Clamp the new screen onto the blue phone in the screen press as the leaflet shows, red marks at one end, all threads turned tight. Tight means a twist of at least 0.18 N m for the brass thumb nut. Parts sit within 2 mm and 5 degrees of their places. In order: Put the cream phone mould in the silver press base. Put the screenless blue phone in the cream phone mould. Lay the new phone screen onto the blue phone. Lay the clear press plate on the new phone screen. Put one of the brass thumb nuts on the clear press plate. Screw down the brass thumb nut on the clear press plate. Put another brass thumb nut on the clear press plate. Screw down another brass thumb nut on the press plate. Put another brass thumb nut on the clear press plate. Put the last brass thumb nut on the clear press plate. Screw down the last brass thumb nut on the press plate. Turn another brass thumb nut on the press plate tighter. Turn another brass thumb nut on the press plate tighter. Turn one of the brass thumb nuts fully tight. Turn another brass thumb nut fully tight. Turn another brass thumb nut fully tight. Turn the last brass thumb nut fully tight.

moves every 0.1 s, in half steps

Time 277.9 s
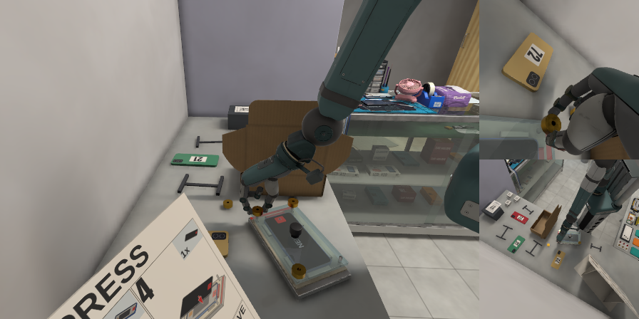C528 R511596374500600500402500520007t508531624i521562626m507545570e575463365

Rt511511497i496489497
hold
Rt504499500i498501500
Rt502496499i499504499
hold
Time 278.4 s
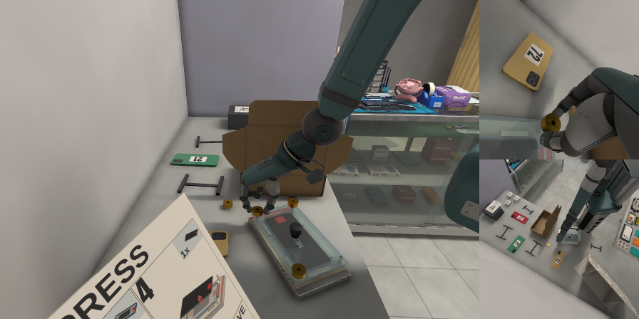C528 R511596374500600500402500520012t514527625i516565626m507545570e575463365

Rt497498500i504503500
Rt490501500i509499500
Rt486505500i513495500
Rt487507500i512493500
Rt494508500i505492500
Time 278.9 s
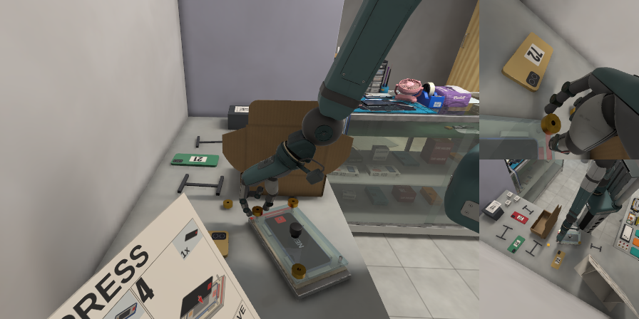C528 R511596374500600500402500520010t502529624i529563625m507545570e575463365

Rt503510499i498490498
Rt509512499i494488497
Rt511508499i494490497
hold
Ri494491497
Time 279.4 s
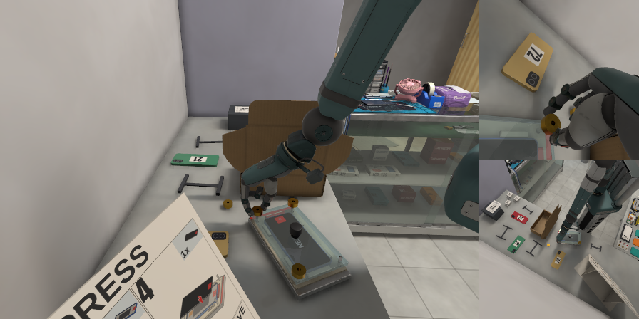C528 R511596374500600500402500520002t503535624i528559626m507545570e575463365

Rt510507498i494491496
Rt511507498i493491496
Rt512508497i494491496
Rt512509497i494490496
Rt511511497i495489496
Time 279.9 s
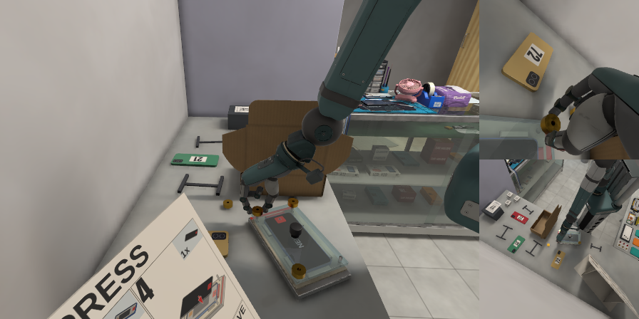C528 R511596375500600500402500520008t510530624i519563626m507545570e575463365

Rt510512497
Rt504500500i497500500
Rt503497500i499503500
Rt502495500i500504500
R500500500t499497499i502503499
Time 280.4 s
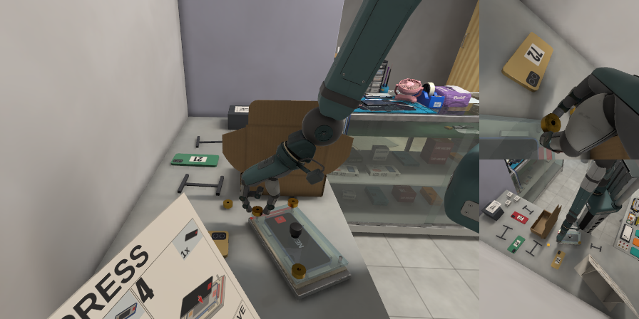C528 R511596374500600500402500520013t514527625i515566626m507545570e575463365

Rt493499500i508501500
Rt487504500i512497500
Rt486507500i513494500
Rt492508500i508492500
Rt500509500i501491499
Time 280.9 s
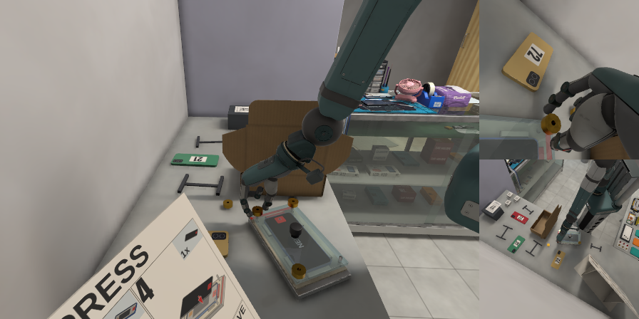C528 R511596374500600500402500520007t500531624i530562626m507545570e575463365

Rt507511499i495488497
Rt509512498i493488496
Rt510507499i494490497
Ri494491497
Rt510506499
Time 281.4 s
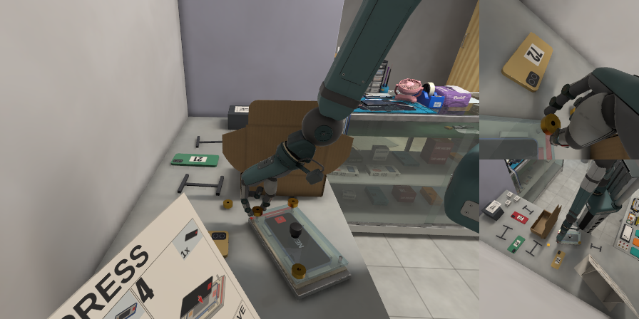C528 R511596374500600500402500520002t503535624i527560626m507545570e575463365

Rt511507498i494491496
Rt512508497i494491496
Rt512508497i494490496
Rt512509497i495489496
Ri496488496
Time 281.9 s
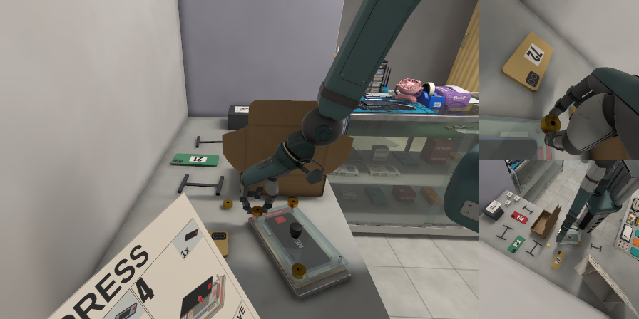C528 R511596375500600500402500520008t510530624i519563626m507545570e575463365

Rt509512497
Rt504498500i497502500
Rt503495500i499505500
Rt502495500i501504500
Rt496498500i505502500
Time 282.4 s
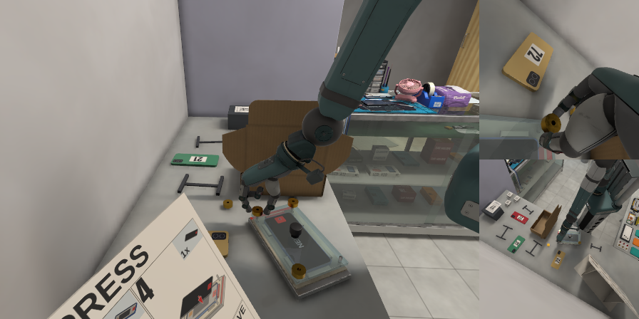C528 R511596374500600500402500520015t515526624i516567626m507545570e575463365

Rt489502500i511498500
Rt485506500i513495500
Rt489508499i511493499
Rt497509499i504492499
Rt505511499i497490498
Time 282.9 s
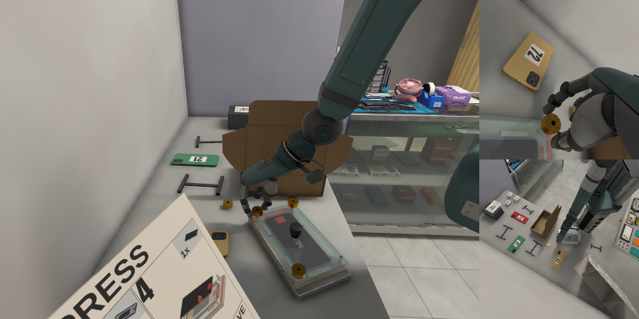C528 R511596374500600500402500520003t500534624i530560625m507545570e575463365

Rt509512499i493488497
Rt510507500
Ri495491497
Rt510506499i495491497
Rt511506498i494491496
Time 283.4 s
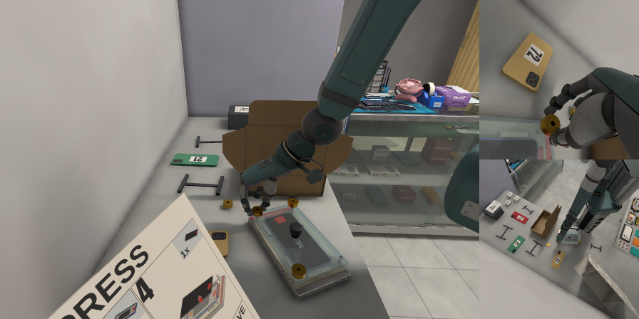C528 R511596374500600500402500520002t503535625i527560626m507545570e575463365

Rt511507497i493491496
Rt512508497i494490496
Rt511509497i494489496
Rt511511497
Ri497488496
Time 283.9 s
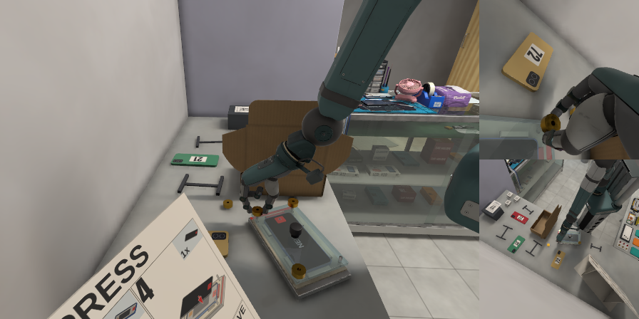C528 R511596374500600500402500520009t513530625i517564626m507545570e575463365

Rt503499500i498500500
Rt502496500i499503500
Rt501495500i500504500
Rt497497499i503503499
Rt491500500i509500500
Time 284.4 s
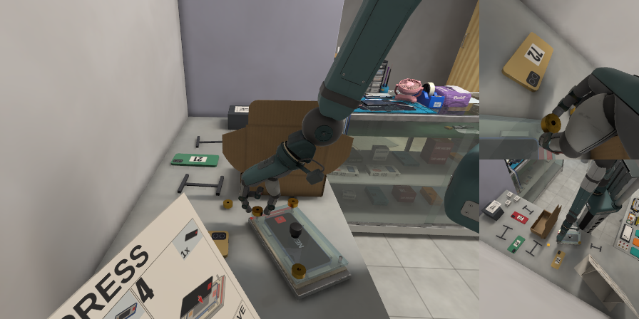C528 R511596374500600500402500520016t514525624i517567625m507545570e575463365

Rt486505500i513496500
Rt486507500i512493500
Rt493508499i506492499
Rt502510499i499491498
Rt508512499i494489498
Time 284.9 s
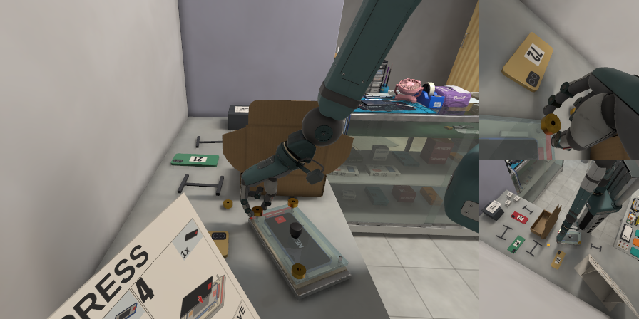C528 R511596374500600500402500520001t502535624i529559625m507545570e575463365

Rt509511499i493488497
Rt509506500i495491498
Rt510506499
Rt510506498i495491496
Rt511507498i494491496
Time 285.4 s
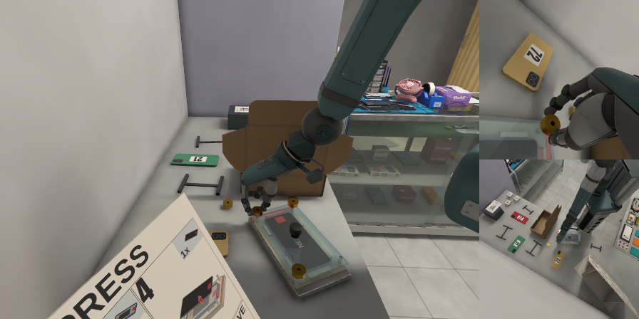C528 R511596374500600500402500520003t505534624i526560626m507545570e575463365

Ri493491496
Rt511509497i493491496
Rt511510496
Rt510511496i496489496
hold
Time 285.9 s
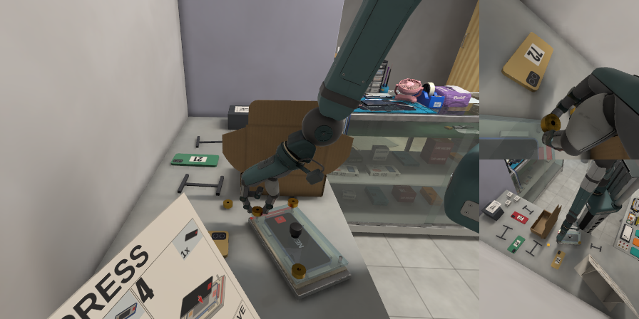C528 R511596374500600500402500520009t514530624i516563625m507545570e575463365

Rt503498500i498502500
Rt501496500i500505500
R500500500t499496500i502504500
Rt494498500i507502500
Rt488502500i511498500
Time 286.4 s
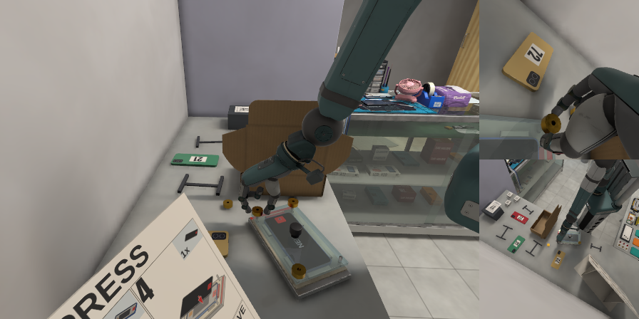C528 R511596374500600500402500520015t512526624i520567625m507545570e575463365

Rt486506500i513494500
Rt490508500i509493500
Rt498509499i502491499
Rt506511499i496489498
Rt509512498i493488496
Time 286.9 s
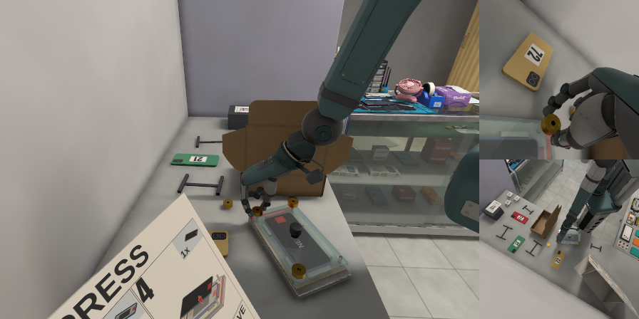C528 R511596374500600500402500520001t502535624i529558625m507545570e575463365

Rt509507499i494491497
Rt509506499
Rt510506499i495492497
Rt511507498i495492496
Rt511508498i494491496
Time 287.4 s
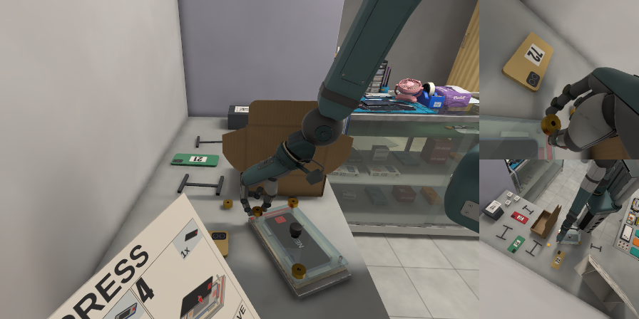C528 R511596374500600500402500520004t505533624i525561626m507545570e575463365

Rt511509497i494491496
Rt511510497i494490496
Rt510511496
Rt509512497i497488497
Rt504499500i498501500
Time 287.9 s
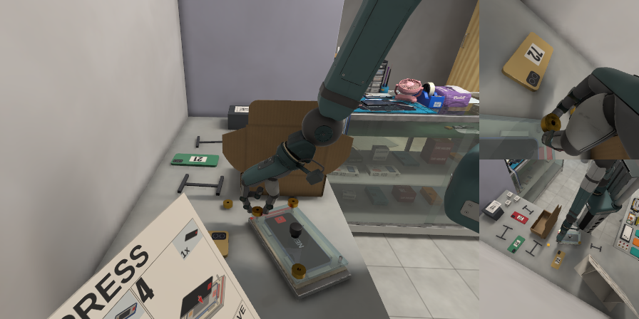C528 R511596374500600500402500520010t513529624i516564625m507545570e574463365

Rt503496500i499504500
Rt501496500i500504500
Rt497498500i504502500
Rt490501500i510499500
Rt486505500i514495500
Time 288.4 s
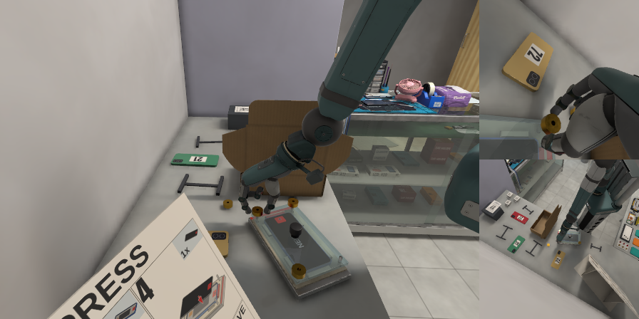C528 R511596374500600500402500520015t509526625i522567626m507545570e575463365

Rt487507499i512494499
Rt495509499i505492499
Rt503511499i498490498
Rt509512499i494488497
Rt510508500i493490498
